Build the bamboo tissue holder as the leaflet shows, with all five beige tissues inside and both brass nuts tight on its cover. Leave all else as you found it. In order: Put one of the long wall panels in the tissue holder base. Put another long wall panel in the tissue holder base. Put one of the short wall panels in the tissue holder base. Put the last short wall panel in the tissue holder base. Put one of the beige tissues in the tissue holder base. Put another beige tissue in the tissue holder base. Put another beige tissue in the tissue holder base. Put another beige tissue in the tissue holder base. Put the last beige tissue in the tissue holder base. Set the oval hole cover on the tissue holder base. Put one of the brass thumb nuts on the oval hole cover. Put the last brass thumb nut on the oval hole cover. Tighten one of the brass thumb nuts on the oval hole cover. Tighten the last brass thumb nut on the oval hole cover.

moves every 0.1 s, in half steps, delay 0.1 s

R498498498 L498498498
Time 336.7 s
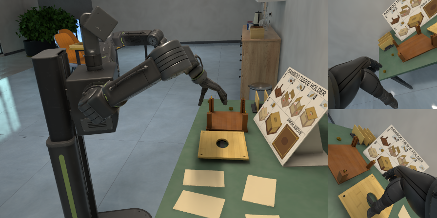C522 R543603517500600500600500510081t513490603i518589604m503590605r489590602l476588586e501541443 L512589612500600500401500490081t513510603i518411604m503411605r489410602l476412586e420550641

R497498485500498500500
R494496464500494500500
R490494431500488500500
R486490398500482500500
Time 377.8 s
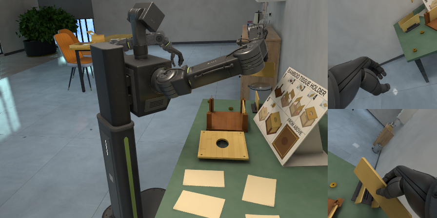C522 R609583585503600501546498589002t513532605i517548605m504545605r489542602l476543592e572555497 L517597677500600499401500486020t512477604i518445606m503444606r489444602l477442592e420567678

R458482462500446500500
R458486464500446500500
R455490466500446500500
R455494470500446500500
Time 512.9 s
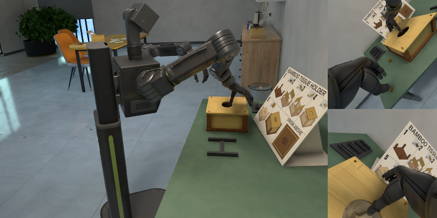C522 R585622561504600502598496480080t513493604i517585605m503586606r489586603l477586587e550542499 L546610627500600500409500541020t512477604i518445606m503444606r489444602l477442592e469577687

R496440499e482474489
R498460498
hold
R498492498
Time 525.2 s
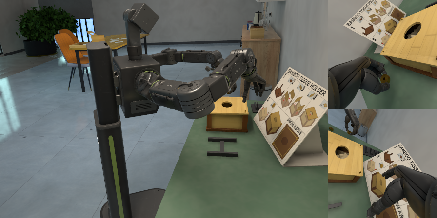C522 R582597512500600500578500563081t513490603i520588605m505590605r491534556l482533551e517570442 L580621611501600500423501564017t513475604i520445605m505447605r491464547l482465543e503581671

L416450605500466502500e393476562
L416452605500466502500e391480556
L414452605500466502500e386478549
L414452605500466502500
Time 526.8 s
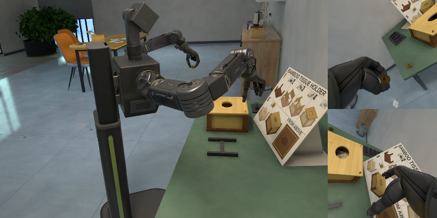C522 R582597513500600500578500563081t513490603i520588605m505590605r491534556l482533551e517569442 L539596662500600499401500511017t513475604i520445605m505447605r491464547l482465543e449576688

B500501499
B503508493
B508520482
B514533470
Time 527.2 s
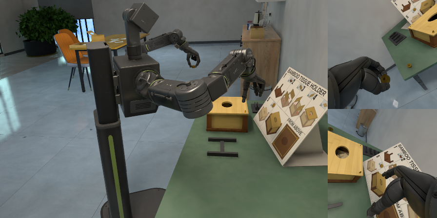C522 R582597512500600501579499561081t513490603i520588605m505590605r491534556l482533551e516569442 L541596662500600500401500513017t513475604i520445605m505447605r491464547l482465543e450576689

B519544460
B523551454
B524554451
B523552453
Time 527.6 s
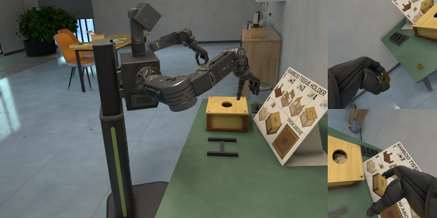C522 R579597519500600500586500551081t513490603i520588605m505590605r491534556l482533551e507569455 L556597672500600499403500525017t513475604i520445605m505447605r491464547l482465543e467576707

B520545458
B516535467
B510523479
B504510491
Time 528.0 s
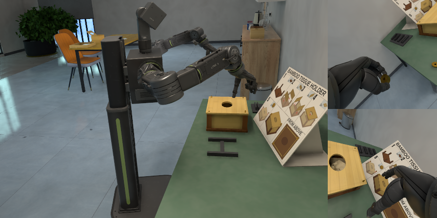C522 R577597524500600500591500541081t513490603i520588605m505590605r491534556l482533551e497569470 L572597679500600499407500536017t513475604i520445605m505447605r491464547l482465543e489576725

hold
hold
hold
hold
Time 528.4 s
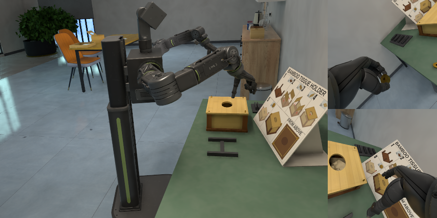C522 R577597523501600500591499541081t513490603i520588605m505590605r491534556l482533551e496570471 L573596678500600500407500536017t513475604i520445605m505447605r491464547l482465543e492576727

hold
hold
hold
R494502521500496500500t500507501i500497501m500496500
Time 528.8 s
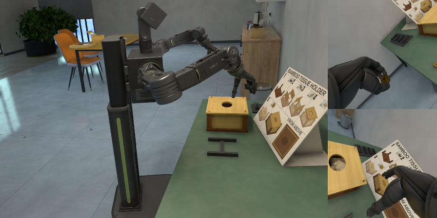C522 R577597524500600500591500541081t513490603i520588605m505590605r491534556l482533551e496569472 L573596679500600500407500536017t513475604i520445605m505447605r491464547l482465543e492576727

R491508549500490500500t500513501i500491501m500491500
R487514587500484500500t500515501i500488501m500488500
R484518615500478500500t499512500m500489500
R480522635500476500500t499512500i500496498m500489500e562446529 Li497512496
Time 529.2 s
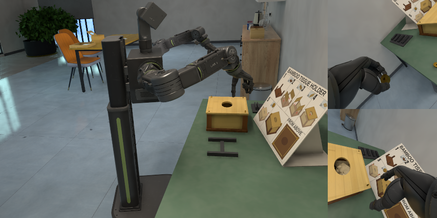C522 R576598532500600500589500545063t513503605i520577607m505580605r491534556l482533551e498567472 L573596679500600500407500536017t513475604i520445605m505447605r491464547l482465543e492576727

R478522644500474500500t500512500i500495499m500488500e573440537
R478524648502472500500t500508500i500491500m500488500e581436549
R476524648502472500500t500505500i500489500m500495500e587438560
R476526648502470500500i500491500m500494500e593442571
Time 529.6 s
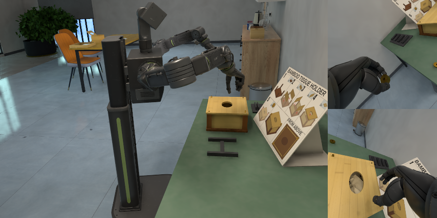C522 R573602554500600499582500557040t513515605i520569606m505566606r491534556l482533551e509559478 L573596679500600500407500536017t513475604i519445605m504447605r491464547l482465543e492576727

R476526648502472500500t501510498i500498499m500494498r500500499l500500499e596448580
R478526648502472500500t501500500i500498500m500498500r501500500e598454590
R477526650502472498500t501509498i500493499m500495499r500500499e598462601
R478530648502470498500t500496501i500498500m500501501r500500501e594470610
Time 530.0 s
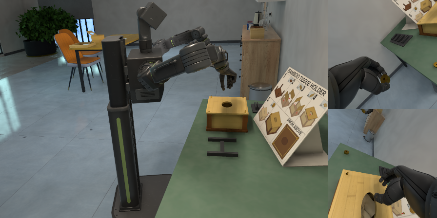C522 R570606577500600499573501569030t513520604i520563605m505561605r492534555l482533550e523550490 L573596679500600500407500536017t513475604i519445605m504447605r491464547l482465543e492576727

R476534648504470501500e591482616
R477542644504472501500e586494621
R477548642502472500500
R480558639502474498500
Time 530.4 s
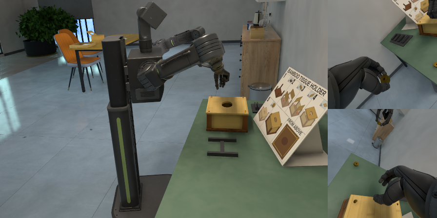C522 R566612599500600499561501579031t513518605i520561605m505562605r492534556l482533550e538545508 L573596679500600500407500536017t513475604i519445605m504447605r491464547l482465543e492576727

R480564635502474498500r500500499
R481572633502476498500e561544629
R480576626502476498500e551552627
R481582619502478498500e542558619
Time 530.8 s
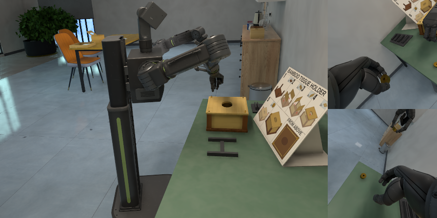C522 R564622620500600499550501587032t513517605i520562605m505562605r492534555l482533550e549549528 L573597679500600500407500536017t513475604i519445605m504447605r491464547l482465543e492576727

R484584603502480498500e534564606
R487576571e525562578
R493562539e517552544
R495540515e509532518
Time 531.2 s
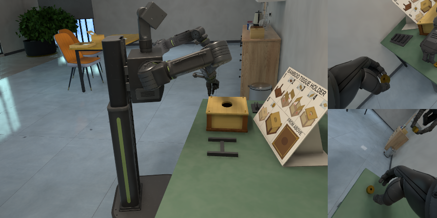C522 R561636636500600499541501591032t513517605i520562605m505562605r492534555l482533550e555560546 L573597679500600499407500536017t513475604i519445605m504447605r491464547l482465543e492576727

hold
R498508500502500500500
hold
hold
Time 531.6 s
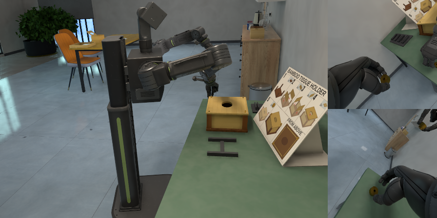C522 R561638637500600500540500591032t513517605i520562605m505562605r492534555l482533550e555562547 L573596679500600499407500536017t513475604i519445605m504447605r491464547l482465543e492576727

hold
hold
Lt501480492i499511496m501509496
R499498496
hold
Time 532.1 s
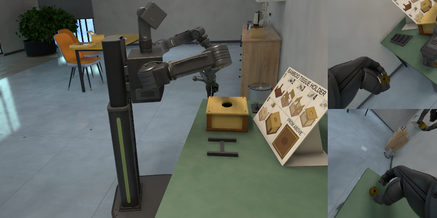C522 R561638637500600500541500591032t513517605i520562605m505562605r492534555l482533550e555562547 L573596679500600499407500536017t512475604i520445605m505447605r491464547l482465543e492576727

hold
hold
hold
R496506497
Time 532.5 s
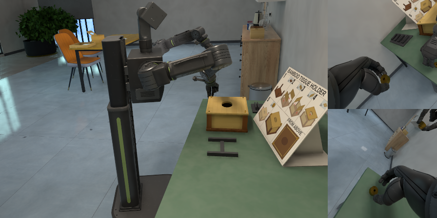C522 R561638636500600500541500591032t513517605i520562605m505562605r492534555l482533550e555562547 L573596679500600499407500536017t511475604i520445605m506446605r491464547l482465543e492576727

R496514497t500502500i500498500m500498500
R496524499t500507499m500497499 Lt504480493
R496530499t500502500m500498500
R496530499
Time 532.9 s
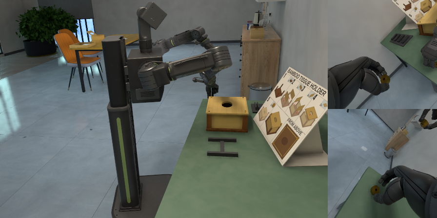C522 R561641636500600500541500591026t513521604i520560605m505560605r492534555l482533550e556563547 L573596679500600499407500536017t511475604i520445605m506446605r491464547l482465543e492576727

R496526497
R498518498
Rt500499500
hold
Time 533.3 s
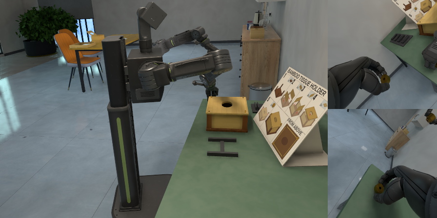C522 R561645636500600500541500591027t513520605i520560605m505559605r492534555l482533550e556568547 L573596679500600499407500536017t512475604i520445605m506446605r491464547l482465543e492576727

Rt500503500i500498500m500497500
Rt500506500i500495500m500495500
Rm500495500
Rt500505500i500495500m500495500
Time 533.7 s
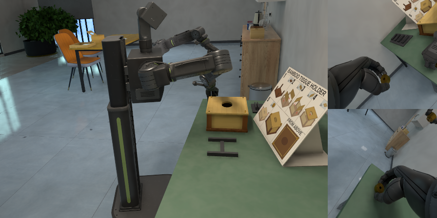C522 R561645636500600500541500591021t513523605i520557605m505556606r492534555l482533550e556568547 L573596679500600499407500536017t512475604i520445605m506446605r491464547l482465543e492576727

Rt500504499i500499500m500498499
Rt501512496i499495498m500495497r500500498l501501499
Rt502519493i499491497m500492496l501500498 Lt504480493
Rt502520493i499490497r500500497l501500498
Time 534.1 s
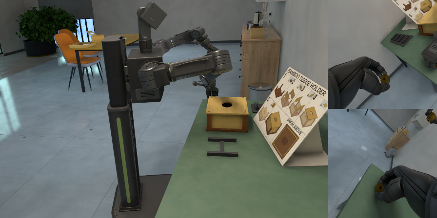C522 R561645636500600500541500591017t513526604i520556605m506553605r492534554l482533549e556568547 L573596679500600499407500536017t512475604i520445605m506446605r491464547l482465543e492576727

Ri499489497m499491497l500500498
Ri498488497r500500498l501500498
Rr500500498
Rr500500498l500500498
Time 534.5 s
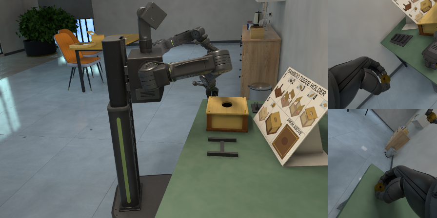C522 R561645636500600500541500591016t513526604i520555605m505553605r492534551l483533546e556568547 L573596679500600499407500536017t514476604i520445605m506447605r491464547l482465543e492576727

hold
Rr500500498l500500498
hold
R498494500
R496474499i499489496r500501499l500501499
R496448499 L499498494
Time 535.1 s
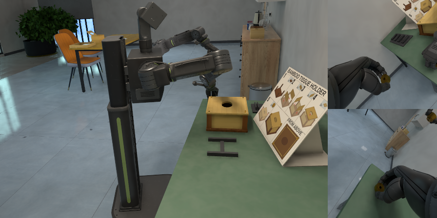C522 R561645637500600500541500591016t513526604i520555605m505553605r492534549l482533544e556567547 L573596679500600499407500536017t514476604i520445605m506447605r491464547l482465543e492576727

R498410498e485432495 L500502478500496500500
R499382494e476412486 L500506453500494500500
R507366481500496500500m500493497r500501499l500501499 L502512419500488500500
R517366462500490500500 L503518391500484500500
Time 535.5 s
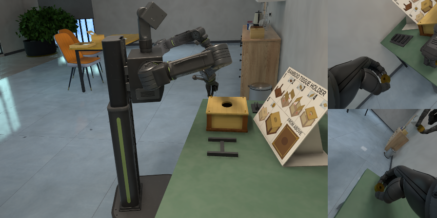C522 R561634636500600500541500591016t513526604i520555605m505552605r492534548l482534543e555559546 L573597676500600499406500535017t514476604i520445605m506447605r491464547l482465543e494576727

R534384433500484500500 L502520372500482500500
R549404407500476500500 L496522363500480498500e599476459
R560422389500472500500 L488522360500480498500e598456452
R566430380500470500500 L478522362500478498500e596436442
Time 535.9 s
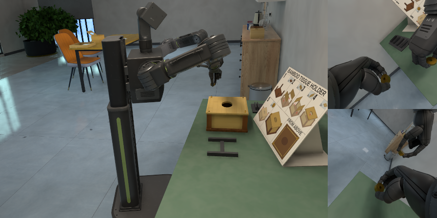C522 R567614626501600500533500594016t512526604i520555605m505552605r492535547l482535542e550551530 L574601656499600500403499525017t514476604i520445605m506447605r491464547l482465543e511572721

R567434376500470500500 L467522364500478500500e594420429
R567434374500470500500 L458524369500478500500e591406412
R567434374500470500500 L454524370500478500500e588394394
R567436374500470502500 L452524370500478498500e584386373
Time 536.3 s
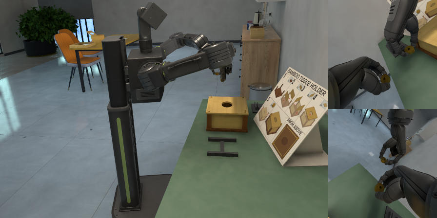C522 R578603608501600500518500598016t512526604i520555605m505552605r492535547l482535542e547557514 L570605635500600500401500514017t514476604i520445605m506447605r491464547l482465543e525559709

R567436374500468502500 L452524370500478500500e571380350
R565440371500468502500 L454524372500478500500e557380329
R558450366500466500500 L454524372500478500500e537384314
R547466358500466500500e483502473 L453524374500478500500e517394302
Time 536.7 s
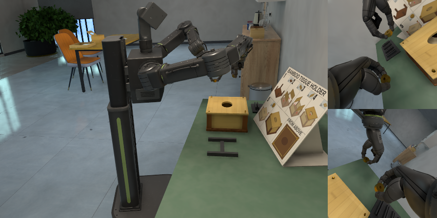C522 R587595591500600500503500600016t512526604i520555605m505552605r492535547l482535542e545560509 L564608617500600500400500504017t514476604i520445605m506447605r491464547l482465543e534545691

R530490355500466500500e474494465 L454528380500480500500e498412305
R512514352498468500500t503520493i498489496r499501499e467496456 L460532395500482500500e494444326
R493540359498472500500e461506446 L470534428t501479493i498511497
R475562366498474500500e454506441 L483532460
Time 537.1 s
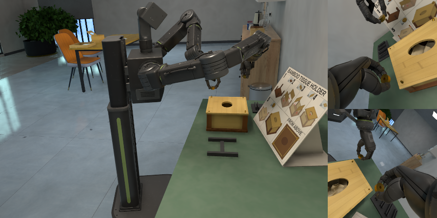C522 R593592570500600501486499599016t512526604i520555605m505552605r492535547l482535542e541560503 L558612598499600501400499492017t514476604i520445605m506447605r491464547l482465543e536530661

R463578376498476500500e450508440 L493522484498498500500
R456586382498476500500e445510442 L496512497
R452588392498478502500e450516449
R454588403498480502500e459518458
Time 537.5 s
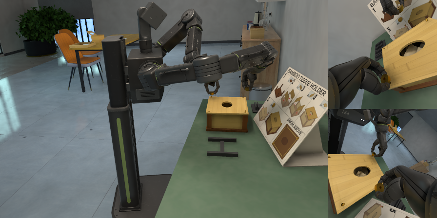C522 R589604547501600501471500596016t513526604i520555605m505552605r491536547l482535542e531562491 L556617592500600500401500490017t513475604i520445605m506447605r491464547l482465543e537530652

R467574433e474516473
R480554462e488514486
R490532486e497508495
hold
